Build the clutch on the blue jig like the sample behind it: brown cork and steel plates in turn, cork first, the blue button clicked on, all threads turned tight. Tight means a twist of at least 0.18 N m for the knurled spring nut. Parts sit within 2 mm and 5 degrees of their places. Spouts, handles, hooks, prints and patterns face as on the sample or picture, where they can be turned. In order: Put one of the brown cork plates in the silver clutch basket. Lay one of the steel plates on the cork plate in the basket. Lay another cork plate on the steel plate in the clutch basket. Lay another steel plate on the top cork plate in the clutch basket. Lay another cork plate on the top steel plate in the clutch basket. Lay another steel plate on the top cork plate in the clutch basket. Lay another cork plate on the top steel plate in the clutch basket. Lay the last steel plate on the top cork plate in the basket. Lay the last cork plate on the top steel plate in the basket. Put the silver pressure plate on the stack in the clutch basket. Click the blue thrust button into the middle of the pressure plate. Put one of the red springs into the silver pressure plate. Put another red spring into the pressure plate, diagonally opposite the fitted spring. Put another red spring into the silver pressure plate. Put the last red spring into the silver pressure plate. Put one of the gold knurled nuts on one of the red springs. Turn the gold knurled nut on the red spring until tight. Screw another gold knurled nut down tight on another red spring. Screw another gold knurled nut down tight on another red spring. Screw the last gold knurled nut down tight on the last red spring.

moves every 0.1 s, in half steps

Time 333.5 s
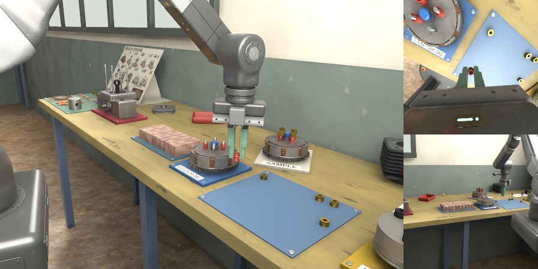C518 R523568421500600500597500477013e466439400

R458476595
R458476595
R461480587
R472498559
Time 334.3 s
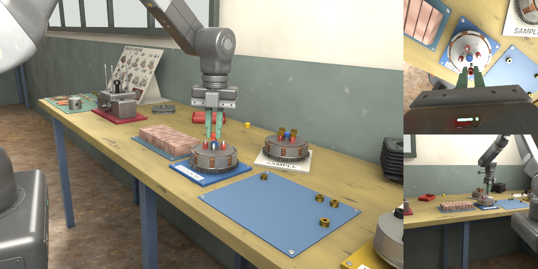C518 R512566446500600500597500477013e458440411

hold
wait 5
R498498496
hold
hold
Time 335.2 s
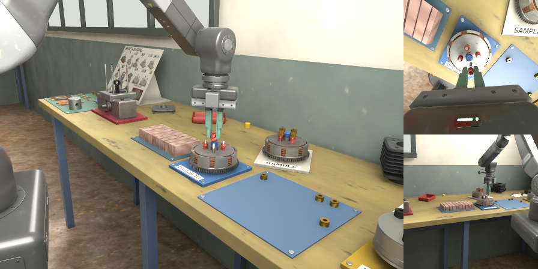C518 R512566445500600500597500477013e458440411

hold
R499506498
R499514498
R497524499
R498528501
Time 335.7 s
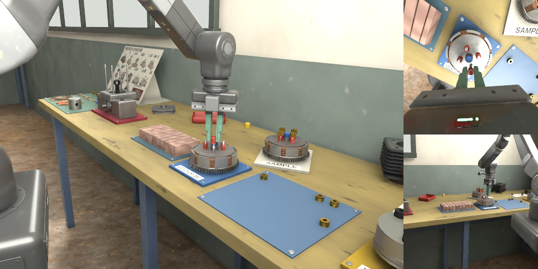C518 R512569446500600500597500477013e459442412

R499528498
R499524498
R499516498
R499508498500500500510
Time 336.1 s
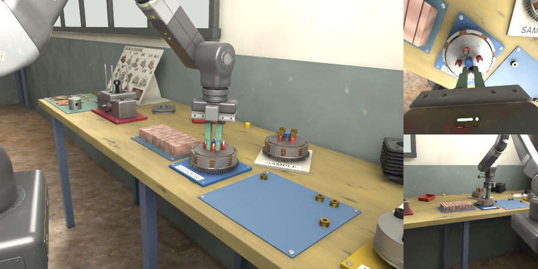C518 R512575446500600500597500477013e461445414

R498500496500500500508
hold
hold
hold
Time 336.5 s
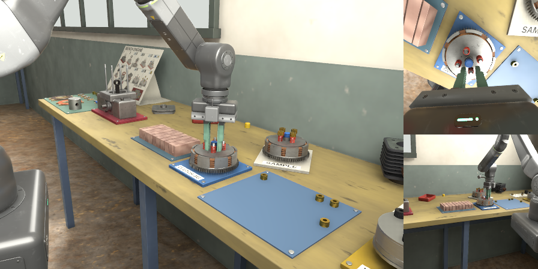C518 R512575446500600500597500477023e461445415

hold
hold
hold
R499482498
R504466498500500500509
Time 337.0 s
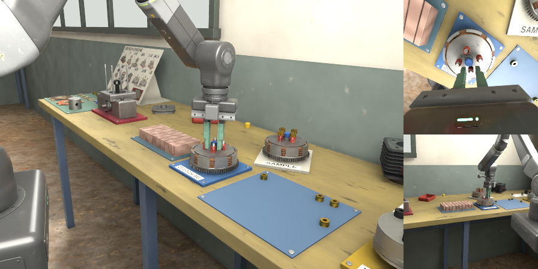C518 R512573445500600500597500477021e461444414

R518456491499496498500
R538462483500492500500
R561490474500490500500
R578522467500488500500
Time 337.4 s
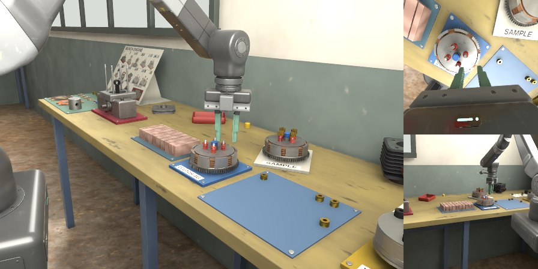C518 R522568442500600500599500483030e463443410

R583538465500486500500
R583538465500486500500
R579538465502486499500
R571540468501488497500
